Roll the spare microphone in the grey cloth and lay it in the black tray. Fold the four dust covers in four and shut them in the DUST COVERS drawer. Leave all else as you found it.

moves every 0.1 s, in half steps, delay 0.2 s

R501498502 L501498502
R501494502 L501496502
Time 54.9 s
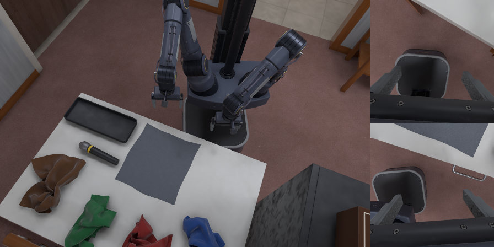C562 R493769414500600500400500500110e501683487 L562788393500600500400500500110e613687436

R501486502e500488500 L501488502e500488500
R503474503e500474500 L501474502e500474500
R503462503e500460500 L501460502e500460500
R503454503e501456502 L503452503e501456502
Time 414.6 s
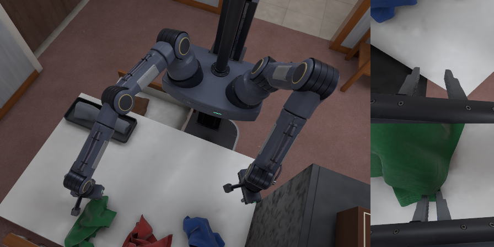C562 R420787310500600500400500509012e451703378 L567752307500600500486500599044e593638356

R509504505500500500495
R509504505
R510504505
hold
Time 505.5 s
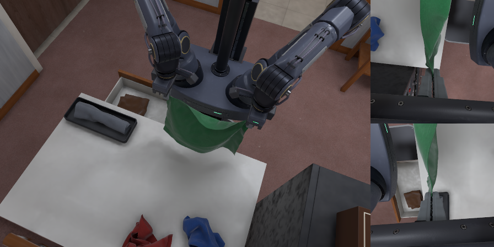C562 R494694376499600500463500407002e467624449 L564694350500600500535500594002e620622403

hold
hold
hold
hold
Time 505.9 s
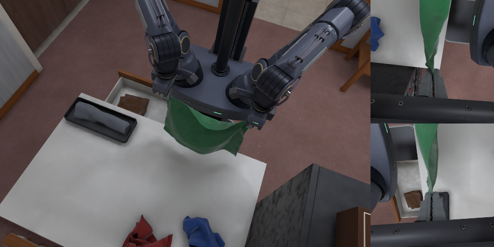C562 R494694376499600500463500407002e467624449 L564694350500600500535500594002e620622403

hold
hold
hold
hold
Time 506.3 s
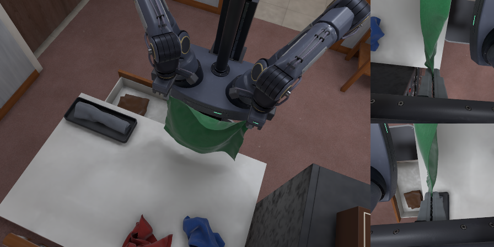C562 R494694376499600500463500407002e467624449 L564694350500600500535500594002e620622403

hold
hold
hold
hold
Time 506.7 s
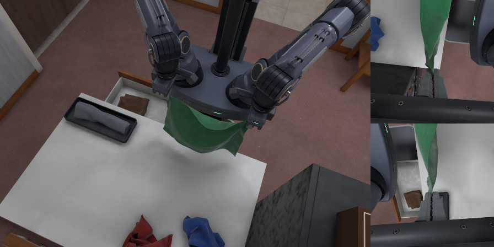C562 R494694376499600500463500407002e467624449 L564694350500600500535500594002e620622403

hold
hold
hold
hold
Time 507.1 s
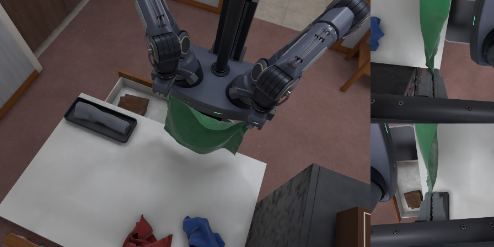C562 R494694376499600500463500407002e467624449 L564694350500600500535500594002e620622403

hold
hold
hold
hold
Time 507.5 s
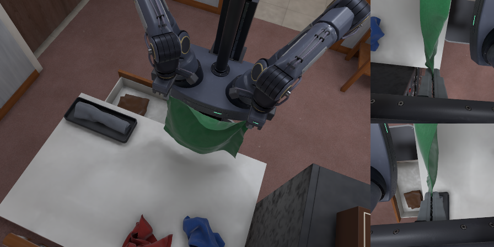C562 R494694376499600500463500407002e467624449 L564694350500600500535500594002e620622403

hold
hold
hold
hold
hold
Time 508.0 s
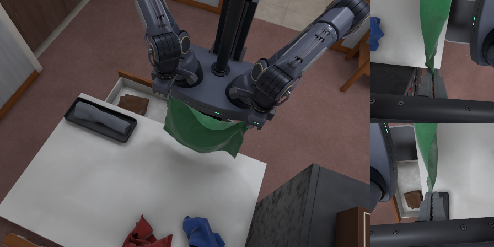C562 R494694376499600500463500407002e467624449 L564694350500600500535500594002e620622403

hold
hold
hold
hold
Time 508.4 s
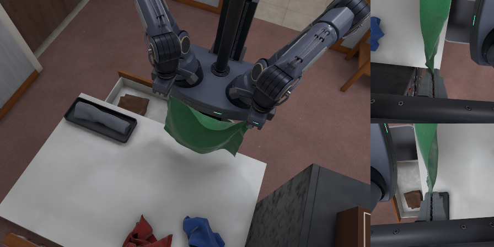C562 R494694376499600500463500407002e467624449 L564694350500600500535500594002e620622403

hold
R502506510 L505506507494500491500
R502514516 L509514512491500482500
R502520521499500498500 L510520515490500476500
R502520521 L510520513490502476500
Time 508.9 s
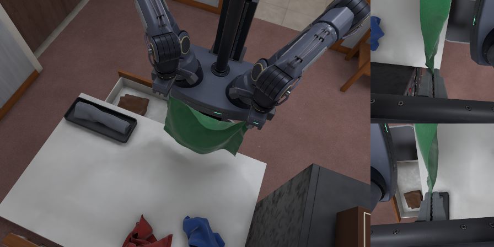C562 R495695377499600500463500407002e468624450 L564695350503600498535501594002e620622402

R503520518 L510520513490502476500
R503520518500502500500 L510518513490502476500
R503520518 L510518513491500478500
R501518519 L510516513492500480500
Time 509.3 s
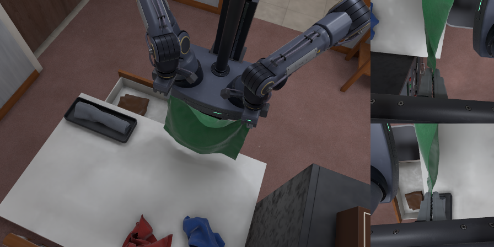C562 R495699381500600500463500407002e469623453 L566699353520598491536501593002e619623395

R501510514 L506510509494500485500
hold
L501500502
hold
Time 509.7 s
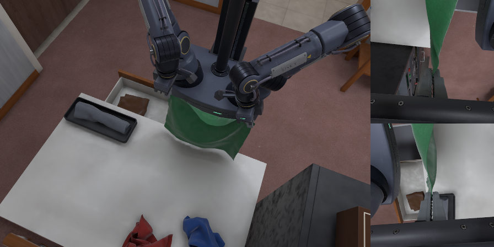C562 R495702384500600500462500407002e470623455 L567702354532594487536501593002e618624389

hold
hold
hold
hold
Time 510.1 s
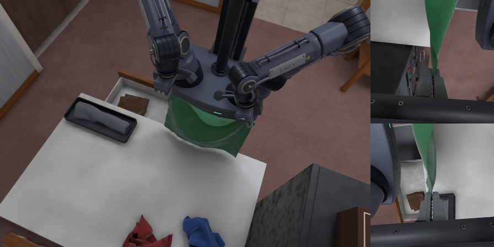C562 R495702383500600500462500407002e470623455 L567702354532594487536501593002e618624389

hold
hold
hold
hold
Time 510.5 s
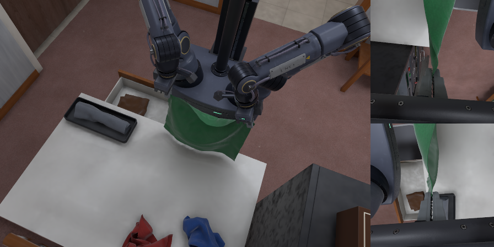C562 R495702383500600500462500407002e470623455 L567702354532594487536501593002e618624389

hold
hold
hold
hold
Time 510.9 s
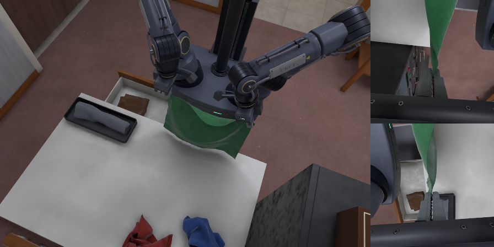C562 R495702383500600500462500407002e470623455 L567702354532594487536501593002e618624389

hold
hold
hold
hold
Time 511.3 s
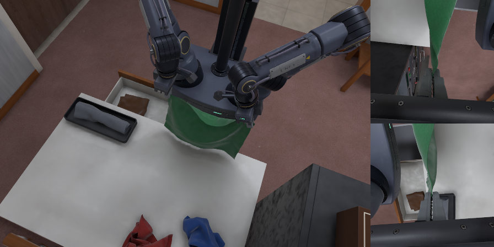C562 R495702383500600500462500407002e470623455 L567702354532594487536501593002e618624389

hold
hold
R495500504 L507500502
R490502508 L513502501
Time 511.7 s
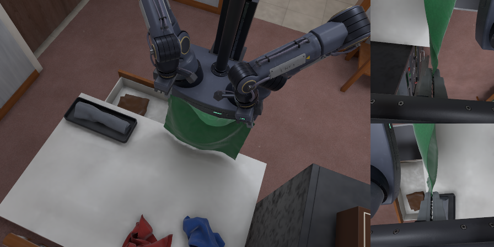C562 R495702383500600500462500407002e470623455 L567702354532594487536501593002e618624389

R487502511 L517502500
R487500511 L517500500
L511500500
hold
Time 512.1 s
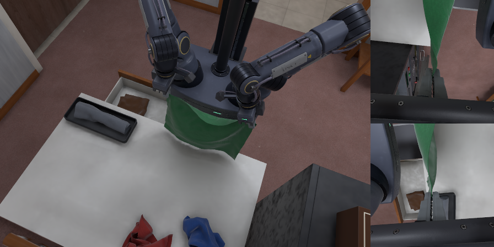C562 R493702385500600500462500407002e472623458 L570702354532594487536501593002e619624393

R501500502
hold
hold
hold
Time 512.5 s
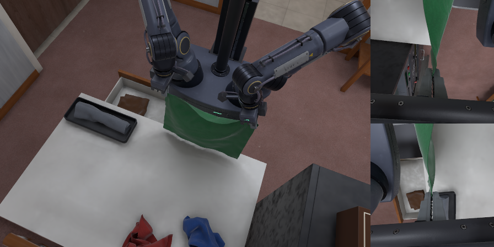C562 R492703385500600500462500407002e472623458 L571703354532594487536501593002e619624393

hold
hold
hold
hold
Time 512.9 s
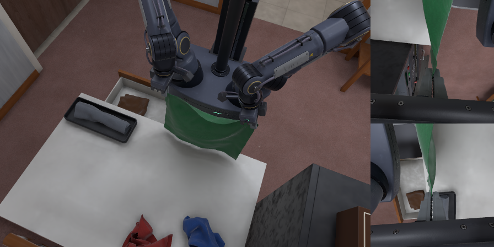C562 R492703385500600500462500407002e472623458 L571703354532594487536501593002e619624393

hold
hold
hold
hold
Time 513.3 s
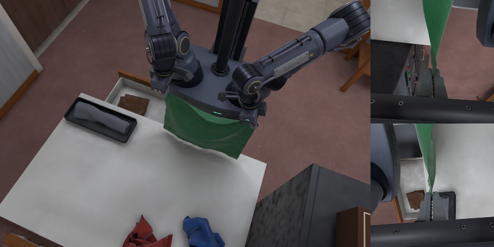C562 R492703385500600500462500407002e472623458 L571703354532594487536501593002e619624393

hold
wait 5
R495522493506500498500 L500522494506500498500e500510461
R490542485511500496500 L498542484511500496500e497520426
R488550475511500496500 L493550472511500496500
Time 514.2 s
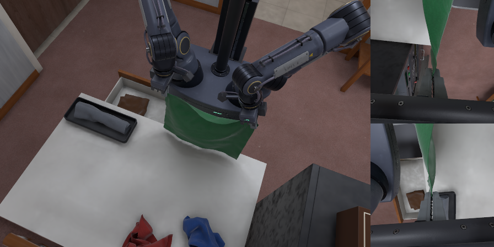C562 R492704385501600501462501407002e471623456 L571704354533594488536499593002e619624391

R487544473509500496500 L490544469509500496500
R488540470507500497500 L488540470507500497500
R488536468506500498500 L488536468506500498500
R487534466506500498500 L487534466506500498500
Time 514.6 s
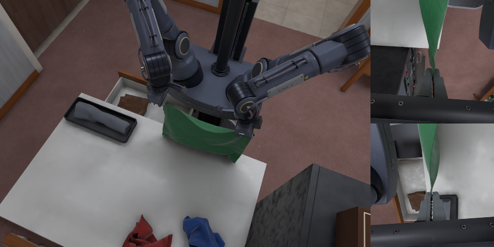C562 R489714379504600509463509408002e463626443 L569714347536593495536491593002e617630374

R485534467507500497500 L486534465507500497500
R485536463507500497500 L485536461507500497500
R485536461506500498500 L485536461506500498500
R484536459504500499500 L485536461504500499500
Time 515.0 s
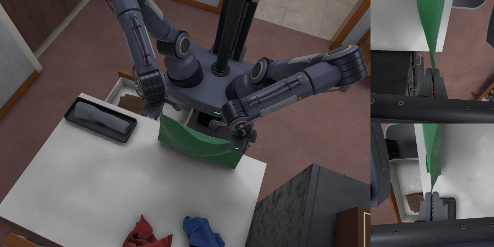C562 R486721371506599514463515408002e457631430 L566721339538593500536485592002e612636362

R482536460504500499500 L484536459504500499500
R483538457504500499500 L483536457506500498500
R482538455504500499500 L482536455506500498500
R483536457505500496500 L482536455504500499500e478544455
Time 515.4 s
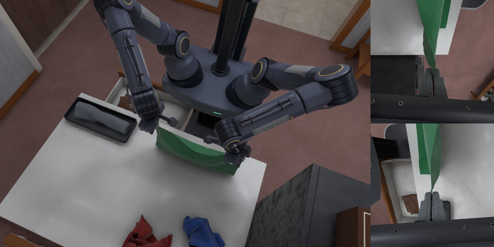C562 R483729362507598517463519409002e454637419 L562729331539592504535481592002e607644352

R483534457506500498500 L483536457504500499500
R483534457506500498500 L484534459504500499500
R484532459504500499500 L484532459504502499500
R483532462 L484530459504500499500
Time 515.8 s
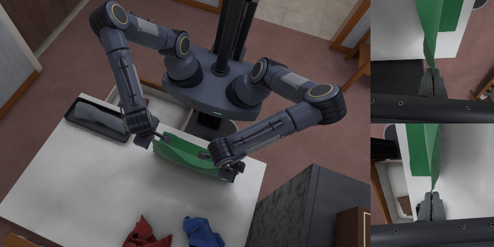C562 R479736353509597521464523410002e451645408 L559736321540591507535478591002e602652343

R483530462502500499500 L485530461
R485528461 L485528461502500499500
R485528463 L485528463
R485526463500500500500 L485526463
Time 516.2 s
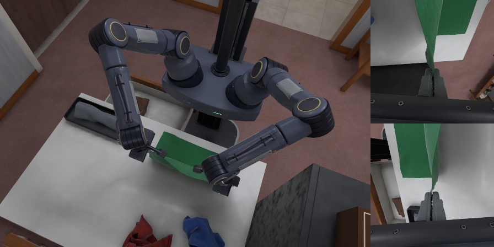C562 R475743344510597523464525410002e451653399 L555743313541591509535475590002e597659338

R485526463502500499500e499544464 L485526463500500500500
R485526463e499546464 L485526461502500499500
R485528461 L485528461
R485528461502500499500 L485528461
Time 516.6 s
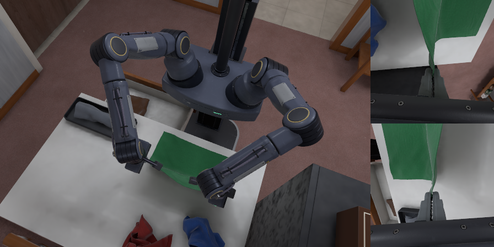C562 R472749336510596524464527410002e450661393 L552749304542590510535474590002e591666334

R485528461 L485528461500500500500
R485528461498500501500 L484528459
R483530457 L484528459496500501500e471546488
R483532457494502502500 L483530457494502502500
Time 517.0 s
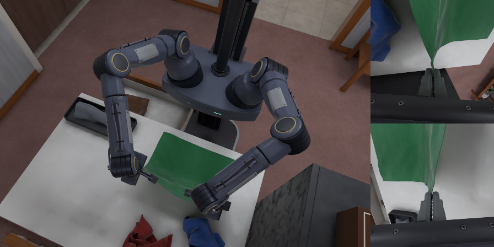C562 R469755328511596525465527411002e452669386 L549755296542590511535473590002e585674332

R485530461494500502500 L486530460494502502500
R490518476 L490518476
R497506493 L497506493498500501500
hold
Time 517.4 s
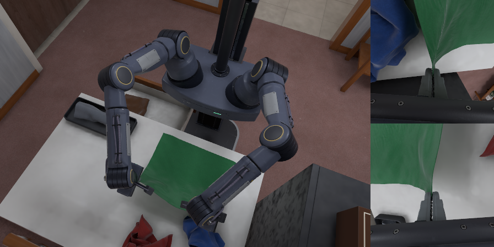C562 R466761320510597523464525410002e455677381 L546760288541591508536476590002e580682330

hold
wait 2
R501498502
hold
R504496511496500501500 L504496509496500501500
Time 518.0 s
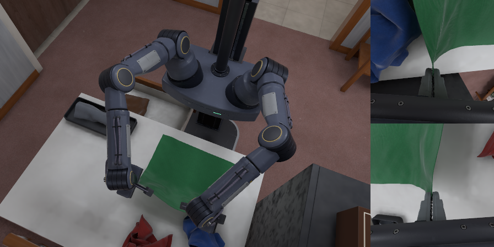C562 R466761320510597522464524410002e455677381 L545760288541591508536476590002e580682330

R510492524489500504500 L509492522489500504500
R512488536485502506500 L513488534485500506500
R514488542483502507500 L514488540483500507500
R514492542485500506500 L514492540486500508500
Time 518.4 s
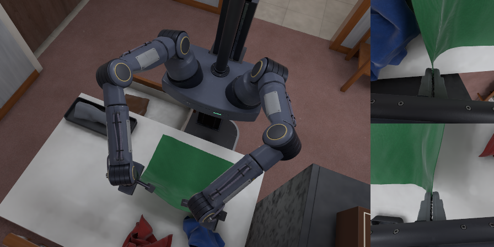C562 R467760324507598516463518409002e452670385 L547759291539592502536483592002e585676331

R515492539485500506500 L515494539486500508500
R517494538485500506500 L515494539485500506500
R516494541483500507500 L515494539483500507500
R517496543483500507500 L514496540485500506500e529472514
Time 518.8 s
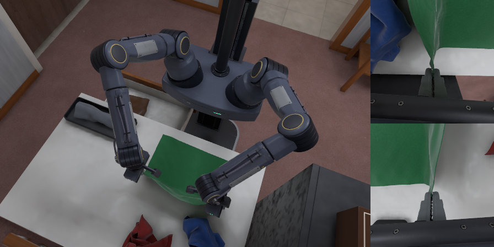C562 R470758331503600505462506407002e450660393 L550758299534594492537494593002e592667334

R518498545485500506500 L515498539485500506500e527476513
R517500543487500505500 L515500539487500505500
R517500543487500505500 L515500539487500505500
R519500542487500505500 L515500539487500505500
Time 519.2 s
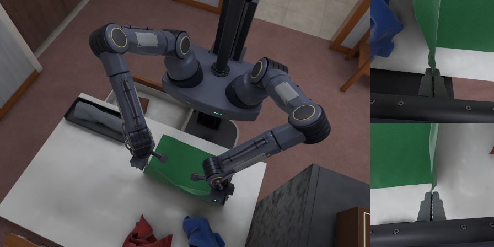C562 R474758340498600495462494407002e451651400 L553758307530594482537506593002e598661337

R518500545487500505500 L516500541488500507500
R517500543487500505500e514472520 L515502539488500507500
R517500543485500506500e518472519 L515502539487500505500
R516504541485500506500 L515504537487500505500
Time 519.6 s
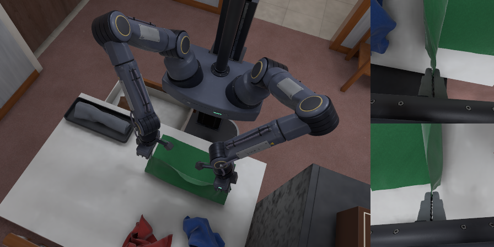C562 R477759348495599485463484409002e454644405 L556758314526593473536516592002e601655341

R515506539487500505500 L515506537485500506500
R515510539488500507500 L515510537485500506500
R515516537488500507500 L514514535487500505500
R515520537487500505500 L513518534487500505500e495510493
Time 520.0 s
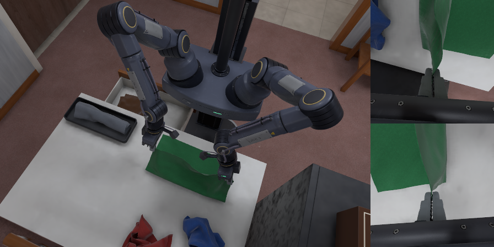C562 R480760356490597476464474411002e460639407 L559760322523590464536527590002e601652343

R515522537487500505500 L511522534487500505500
R515522537485500506500 L513524534485500506500
R514524535485500506500 L513524534485500506500
R513524534487500505500 L512524532487500505500
